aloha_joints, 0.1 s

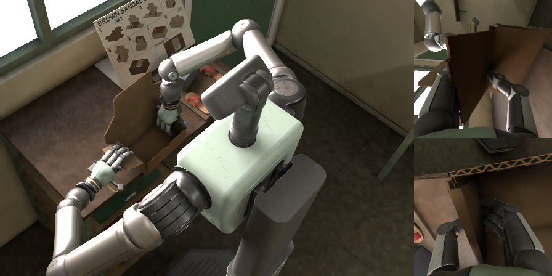R joints 81 38 -107 102 -70 -12 64, 473 -192 860, -1 -1 -100, 2 100 -1, 4, tips 0 -18 144, 23 2 145, 0 4 146, -23 5 146. L joints 28 46 -65 89 -18 46 32, 469 37 937, 10 -100 2, 1 -2 -100, 10, tips 0 16 143, 23 -12 145, 0 -12 145, -23 -13 146. Torso joints 816. Base. Camera -274 608 2348, 34 -47 -81, -74 -67 8
[0.491, 0.810, -1.130, 1.549, -0.316, 0.800, 0.564, 0.08, 0.000, 0.016, 0.143, 0.023, -0.012, 0.145, 0.000, -0.012, 0.145, -0.023, -0.013, 0.146, 1.408, 0.664, -1.862, 1.780, -1.218, -0.205, 1.116, 0.03, 0.000, -0.018, 0.144, 0.023, 0.002, 0.145, 0.000, 0.004, 0.146, -0.023, 0.005, 0.146, 0.816, 0.000, 0.000, 0.000]

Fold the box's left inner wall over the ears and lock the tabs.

[0.487, 0.802, -1.126, 1.530, -0.315, 0.846, 0.564, 0.07, 0.000, 0.015, 0.142, 0.023, -0.012, 0.145, 0.000, -0.012, 0.146, -0.023, -0.013, 0.146, 1.408, 0.663, -1.862, 1.780, -1.219, -0.204, 1.118, 0.00, 0.000, 0.004, 0.134, 0.023, -0.010, 0.140, 0.000, -0.004, 0.142, -0.023, -0.005, 0.141, 0.815, 0.000, 0.000, 0.000]
